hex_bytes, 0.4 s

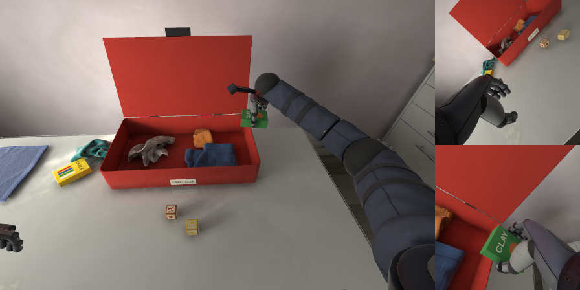R 138 461 672, 0 100 6, 9 -6 99, 65, tips 15 7 125, 21 87 126, 4 87 125, -13 87 122, -27 86 109. L -433 450 150, 0 100 0, -19 0 -98, 44, tips 15 -17 124, 21 -77 125, 4 -76 125, -13 -77 121, -28 -79 109. Base. Head -22 42. Camera 617, 0 67 74, 100 0 0

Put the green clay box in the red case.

BB28B88FA7EA8136B57B08008008008008008008008008008008008007F68167F88008008008008008008A7800800800800800800800800800800800800800800800800800800800800
